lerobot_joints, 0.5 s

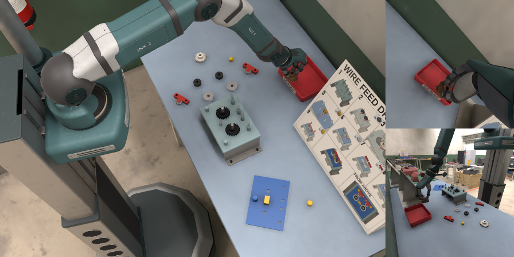R joints -18 76 77 -10 0, 666 215 956, -1 0 -100, 95 31 -1, 14, tips 14 32 124, 23 60 125, 7 62 125. Torso joints 937. Base. Camera 315 -617 2138, -1 51 -86, 98 -18 -12
{"j1.pos": -18.2, "j2.pos": 76.2, "j3.pos": 77.1, "j4.pos": -9.7, "j5.pos": -0.1, "grip.pos": 15, "thumb_x.pos": 14.3, "thumb_y.pos": 32.3, "thumb_z.pos": 124.0, "index_x.pos": 23.4, "index_y.pos": 60.3, "index_z.pos": 124.7, "middle_x.pos": 6.8, "middle_y.pos": 62.3, "middle_z.pos": 125.0, "t1.pos": 937.1, "forward.pos": 0.0, "left.pos": 0.0, "turn_left.pos": 0.0}

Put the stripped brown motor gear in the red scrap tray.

{"j1.pos": -18.8, "j2.pos": 95.5, "j3.pos": 44.2, "j4.pos": 3.3, "j5.pos": 0.1, "grip.pos": 0, "thumb_x.pos": 16.3, "thumb_y.pos": 47.3, "thumb_z.pos": 120.0, "index_x.pos": 22.7, "index_y.pos": 55.4, "index_z.pos": 123.3, "middle_x.pos": 6.3, "middle_y.pos": 54.1, "middle_z.pos": 121.7, "t1.pos": 937.1, "forward.pos": 0.0, "left.pos": 0.0, "turn_left.pos": 0.0}
